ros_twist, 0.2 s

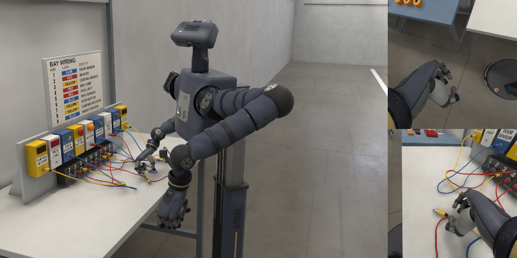R 211 -262 35, -5 47 -88, 99 11 0, 11, tips 17 28 107, 18 66 108, 6 44 74, -10 41 66, -21 39 60. L 310 490 210, -50 -21 -84, -84 -12 53, 10, tips 17 -29 107, 17 -65 108, 7 -43 74, -10 -40 66, -21 -39 59. Base. Camera 653 1450 803, -36 -89 -29, -93 37 2

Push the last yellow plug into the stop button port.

right_twist: {linear: {x: -0.006, y: 0.082, z: -0.070}, angular: {x: 0.00, y: 0.00, z: -0.04}}
right_gripper: {position: 0.012}
right_thumb: {thumb_x: 0.000, thumb_y: 0.000, thumb_z: 0.000}
right_index: {index_x: 0.000, index_y: 0.000, index_z: 0.000}
right_middle: {middle_x: 0.000, middle_y: 0.000, middle_z: 0.000}
right_ring: {ring_x: 0.000, ring_y: 0.000, ring_z: 0.000}
right_little: {little_x: 0.000, little_y: 0.000, little_z: 0.000}
left_twist: {linear: {x: 0.000, y: 0.000, z: 0.000}, angular: {x: 0.00, y: 0.00, z: 0.00}}
left_gripper: {position: 0.010}
left_thumb: {thumb_x: 0.000, thumb_y: 0.000, thumb_z: 0.000}
left_index: {index_x: 0.000, index_y: 0.000, index_z: 0.000}
left_middle: {middle_x: 0.000, middle_y: 0.000, middle_z: 0.000}
left_ring: {ring_x: 0.000, ring_y: 0.000, ring_z: 0.000}
left_little: {little_x: 0.000, little_y: 0.000, little_z: 0.000}
cmd_vel: {linear: {x: 0.000, y: 0.000}, angular: {z: 0.00}}
